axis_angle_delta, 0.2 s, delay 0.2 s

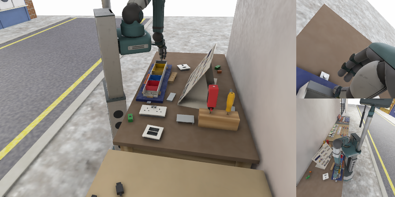R 346 324 83, 2 0 -100, 68 73 1, 19, tips 15 31 123, 23 66 126, 6 66 125. Base. Camera -164 -1141 688, 21 81 -54, 96 -27 -3

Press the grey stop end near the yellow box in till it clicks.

position: 0.0 -0.1 -1.3; rotation: 0.04 -0.46 0.89 0.2; gripper: 2.6; thumb: -0.1 -0.6 0.3; index: 0.0 0.1 0.0; middle: 0.0 0.0 0.0
base: 0.0 0.0 0.0
